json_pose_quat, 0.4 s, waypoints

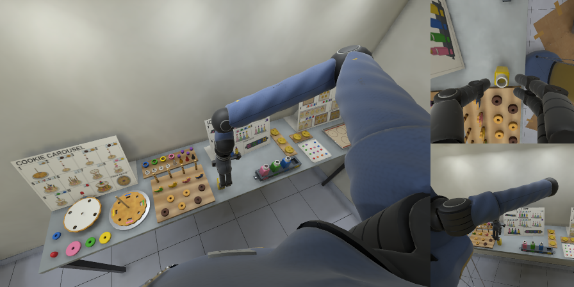R 527 -158 119, 0 1 -100, -100 -1 0, 48, tips 0 -36 176, 15 35 178, -15 35 178. Base. Head -15 50. Camera 139 -19 881, 61 -17 -77, -26 -97 0
{"arm": {"position": [0.527, -0.158, 0.119], "rotation": [0.003, -0.710, 0.705, 0.002], "gripper": 0.048, "thumb": [0.000, -0.036, 0.176], "index": [0.015, 0.035, 0.178], "middle": [-0.015, 0.035, 0.178]}, "base": [0.000, 0.000, 0.000], "head": [-0.260, 0.874]}

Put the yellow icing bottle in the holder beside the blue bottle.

{"arm": {"position": [0.528, -0.158, 0.073], "rotation": [0.003, -0.711, 0.704, 0.002], "thumb": [0.000, -0.036, 0.177], "index": [0.015, 0.034, 0.178], "middle": [-0.015, 0.034, 0.178]}, "head": [-0.257, 0.874]}
